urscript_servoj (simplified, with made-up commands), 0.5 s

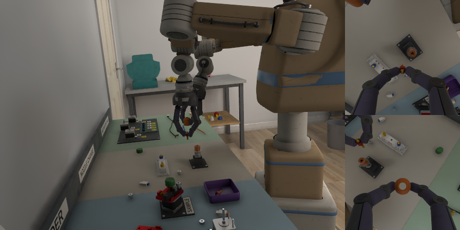R joints 89 18 -96 112 -59 -22 -146, 387 -19 124, 28 41 -87, 81 -58 -1, 21, tips 0 -19 145, 0 19 145. L joints 104 11 -108 103 -72 8 165, 361 123 123, 1 0 -100, -96 28 -1, 8, tips 0 13 146, 0 -12 147. Torso joints 497. Base. Camera 153 1025 426, 26 -93 -25, -96 -25 -8
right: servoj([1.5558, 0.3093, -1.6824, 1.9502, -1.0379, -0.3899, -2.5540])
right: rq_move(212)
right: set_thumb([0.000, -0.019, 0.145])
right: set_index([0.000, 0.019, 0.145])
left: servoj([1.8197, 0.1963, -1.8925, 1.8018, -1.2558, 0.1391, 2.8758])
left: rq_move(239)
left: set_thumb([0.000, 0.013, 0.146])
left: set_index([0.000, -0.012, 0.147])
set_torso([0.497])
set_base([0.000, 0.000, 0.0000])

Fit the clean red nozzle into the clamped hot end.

right: rq_move(242)
right: set_thumb([0.000, 0.016, 0.124])
right: set_index([0.000, -0.031, 0.109])
left: servoj([1.7723, 0.1618, -1.8941, 1.8917, -1.2415, 0.0724, 2.8658])
left: rq_move(255)
left: set_thumb([0.000, 0.006, 0.144])
left: set_index([0.000, -0.001, 0.143])
set_base([0.000, 0.000, 0.0002])
